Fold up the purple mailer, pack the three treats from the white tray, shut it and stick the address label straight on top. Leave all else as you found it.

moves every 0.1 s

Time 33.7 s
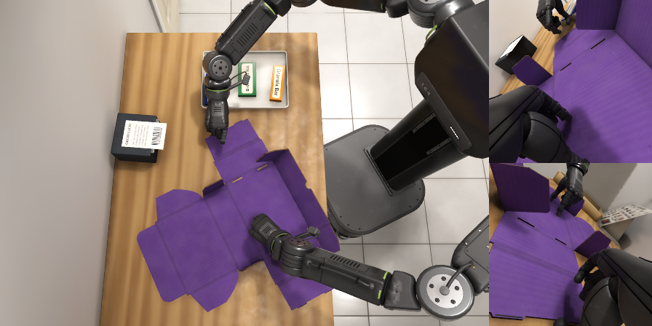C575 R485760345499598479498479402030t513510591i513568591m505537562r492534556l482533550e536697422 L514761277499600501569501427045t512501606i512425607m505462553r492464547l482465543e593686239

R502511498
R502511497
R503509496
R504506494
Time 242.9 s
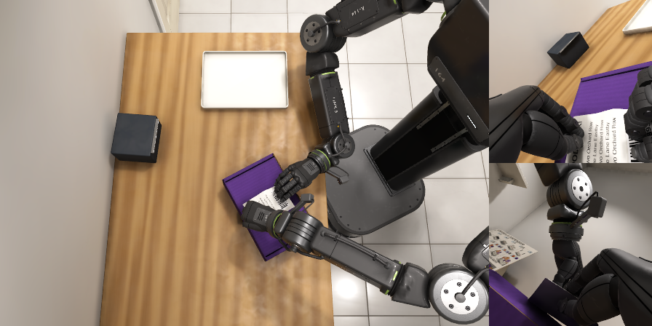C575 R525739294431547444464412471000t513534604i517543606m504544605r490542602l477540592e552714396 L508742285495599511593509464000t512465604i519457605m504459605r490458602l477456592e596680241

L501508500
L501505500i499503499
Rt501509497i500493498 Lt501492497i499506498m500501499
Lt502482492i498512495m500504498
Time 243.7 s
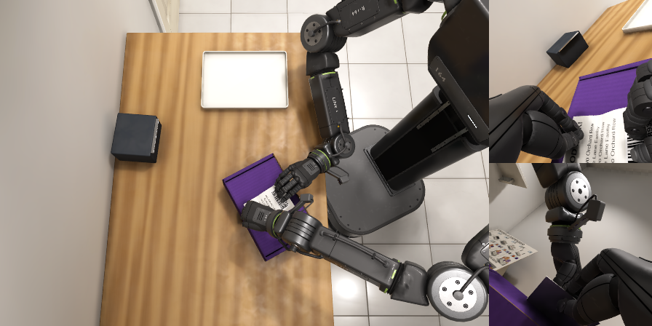C575 R525739294431547445463412471000t513534604i518543606m504543605r490542602l477540592e552714396 L507744285495599511593509463000t511460602i517458605m502461603r490458602l477456592e596681241

Rt499500500i500501500m500501500
Rt500499500r500501500l500501500
Rt500498500i500502501m500502501r500502500l500502500
Rt500498500i500503501m500503500r500503500l500503500
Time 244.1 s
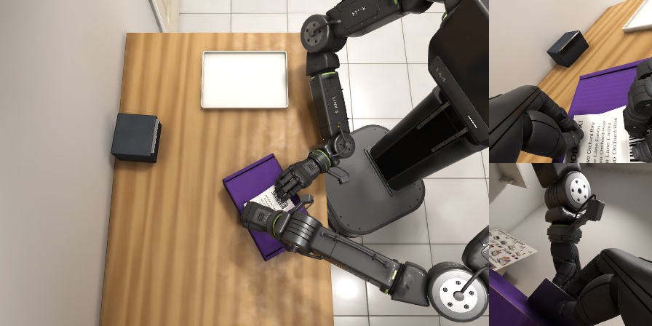C575 R525739294431547445464412471000t513532604i518543606m504544605r490543602l477541592e552714396 L507744285495599511593509464000t512460602i517458605m504461604r490458602l477456592e596681241

Rt500498500i500505501m500504500r500504500l500504500
Rt500491500i500513501m500509500r500508500l500510500 Lt503485492i499512495m500503499
Rt500490500i500512500r500508500l500512500 Lt502494497i500507498m499501501
Rt500490500i500508499r500508500 Lt500503500i501502500m499498502
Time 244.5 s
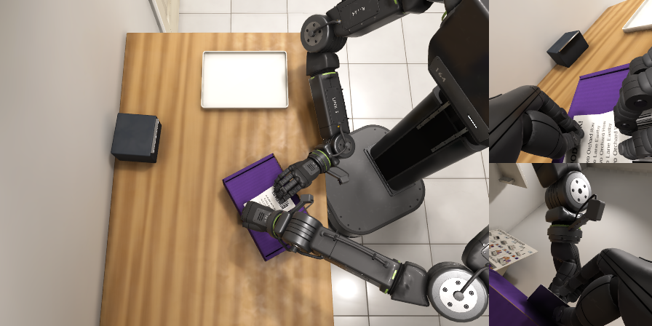C575 R525739294431547445464412471017t513523604i518553608m504553605r490551602l477552592e552714396 L507744285495599511593509464000t512461603i519458605m503461604r490458602l477456592e596681241

Rt500493500l500506500
Lt500502499
Rt499498500 Lt501495498i499503499m500498501
R501499501 Lt502484493i498509496m500501500
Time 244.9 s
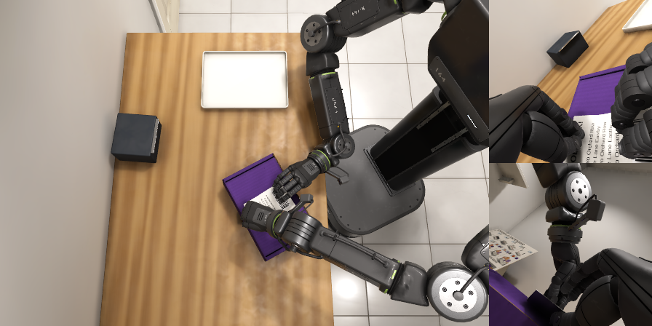C575 R525739294431547445464412471023t513519604i518554606m504554605r490554602l477555592e552714396 L507744285495599511593509463000t512464602i519459605m503461603r490458602l477456592e596681241

Rt499501500 Lt504475487i498514493m500504498
R502499502 Li498515493
R505500503t498502500
R510500505t498502500 Li500515493
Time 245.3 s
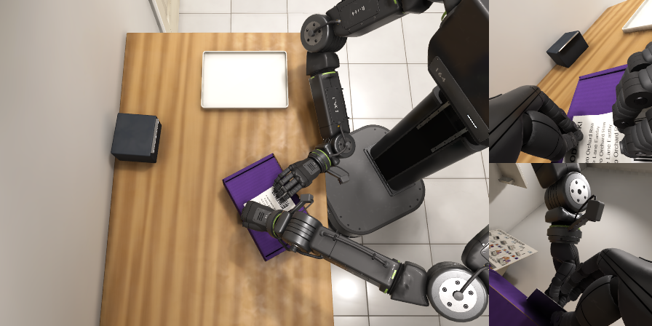C575 R525739294431547445464412471022t513520605i518554606m504554605r490554602l477555592e552714396 L507744285495599511593509463000t510459601i516459605m502461603r490458602l477456592e596681241

R515500508t499503500e510506509 Lt506479489i500515493m502505498
R515498513t500496500i500507500m500507500r500507501l500508500e512507515 L505503501t505483491i501512495m501504499
R514496521t501490500i500512500m500512500r500511501l500511500 L510503504t503491495i501507497m501501500
R507492529t501496500i500505500m500505500r500505500l500506500 L515503508t502500499i503501500m500499502
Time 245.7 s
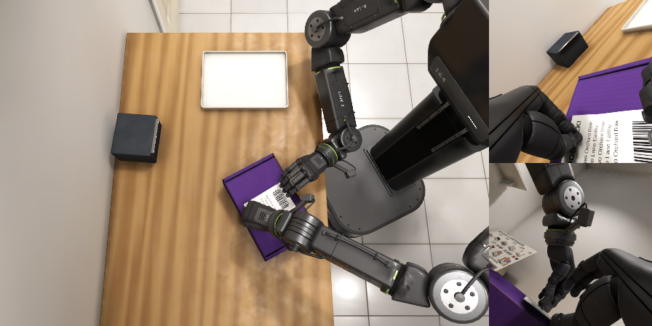C575 R530739299431547445463412470034t512515605i518562606m504562606r490562603l477564592e555716400 L509744286495599511593509464000t510460601i516461604m502460604r490458602l477456592e596681241

R500489537t501493500i500506500m500507500r500507500l500507500 L519503510t502504500i505498501m500499502
R490486542t500491500i500509500m500509500r500509500l500509500 L520503511t500504500
R480483546t500485500i500515500m500515500r500514500l500514498 L520503510
R471481548t500482500i500517500m500517500r500516500l500514496e488467545 L520503510i500499500
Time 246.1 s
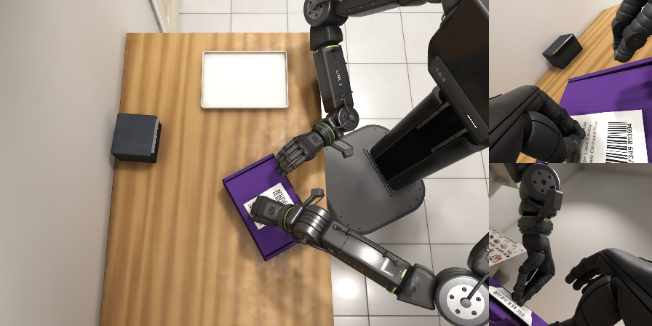C575 R527734313431547445463412470057t513504605i518574606m504573606r490573603l477575591e555711413 L514744289494599511593509464000t511462601i520459605m503461604r490458602l477456592e599682239

R467480550t500482498i500515499m500518499r500517500l500514495e488463544 L520502510
R465479550t500488498i500511499m500514499l500510495 L520503510t499502500
R466479550i500508498r500508499 L520503510
R466479550m500503500r500504499l500502499 L520502510t499502500
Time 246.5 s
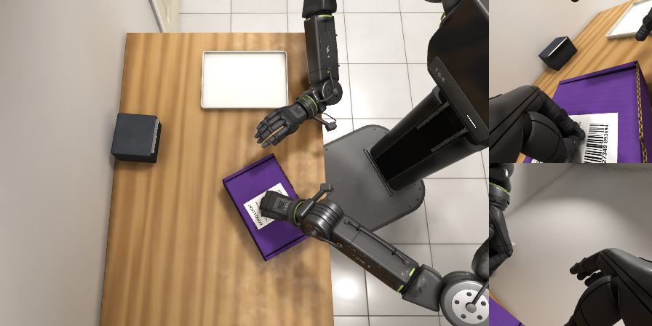C575 R517728327432547444463412470081t513490603i518588605m504589605r489587603l477586586e551699428 L519744292495599511593509464000t511463601i519460605m503461604r490458602l477456592e602684237

R466479550l500500501 L520502509i501497501m499497502
R472482542 L520502510
R482488526l500501500 L520502510e508503496
L517501508
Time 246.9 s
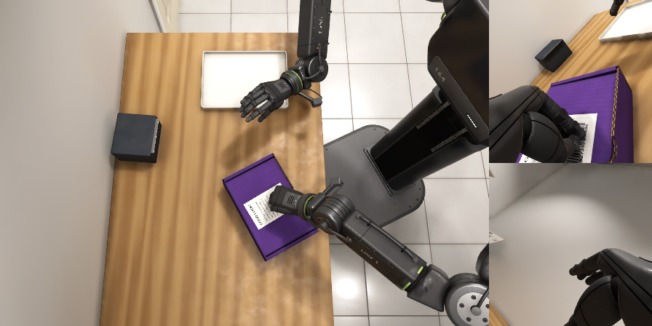C575 R507723341432547444463412470081t513489603i518586605m504590605r489589602l477586587e553687439 L525744295495599511593509464000t511463600i520459605m502460604r490458602l477456592e606685235

hold
Lm500498501
hold
L503502500i500499500
hold
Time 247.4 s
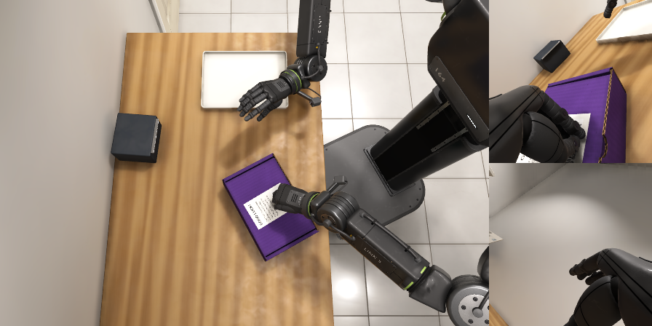C575 R506722342431547445463412471081t513489603i518586605m504590605r489590602l477588585e553687439 L527744296495599511593509464000t511464601i520459605m502459605r490458602l477456592e606685235

hold
Lt499500501m500500501
hold
R502500499
Li500498501
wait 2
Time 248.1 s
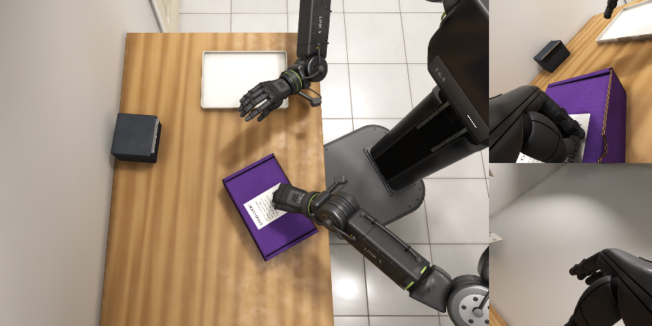C575 R506722342431547445463412471081t513489603i518586605m504590605r489590602l477588585e553687439 L527744296495599511593509463000t510463602i519458606m502459605r490458602l477456592e606685235

L502502500
Li500501500
hold
L502498500
L503492500
L505484496500499500500t499507502i500495502m500494502r499493502l498494501
L508476490499498501500t498526504i501476504m499477504r498474504l496478502
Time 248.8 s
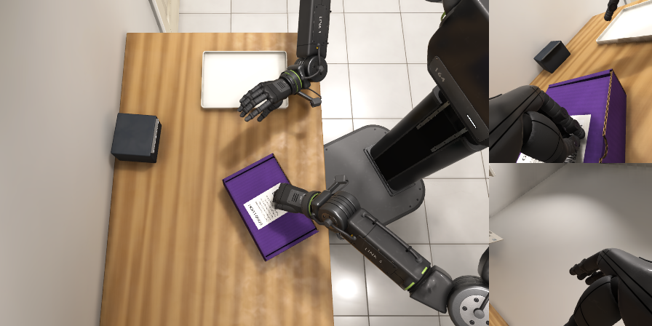C575 R506723342431547445463412471081t513489603i518587605m504590605r489590602l477588585e553687439 L528742296495599511593509464000t510464602i519458606m502458606r490457603l477455592e607685234

L515469480498496503500t498544501i502459500m500458501r499462502l499461496
L522464471498493504500t501539499i501463499m500459498r500463499
L528461465498492505500t502527497i498474497m502472496r502477497l502481494
L530459462498491505500i497484496r501487497l502491496
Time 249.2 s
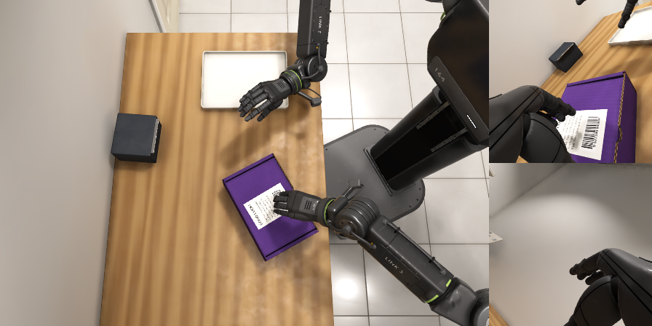C575 R506722342431547444464412471081t513489603i518587605m504590605r489590602l477588585e553687439 L533731288490599509595512470077t510507604i520419607m502414607r489416604l475418589e615680227

L530459461497491506500t501505499i498491497r501494498l501494497
L529459461497490505500t501501500e543474479
L523468469497492504500
Lt501499500
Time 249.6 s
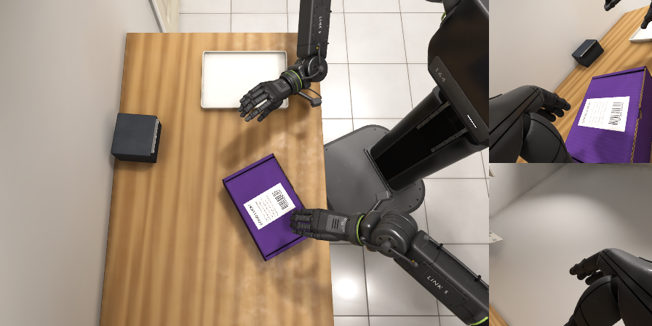C575 R506722342431547444464412471081t513489603i518587605m504590605r489590602l477588585e553687439 L542719275484599504596517479081t511512603i518411604m503410606r490410602l476412586e629673220

hold
L502498498500500500500t501499500i499500500
hold
hold
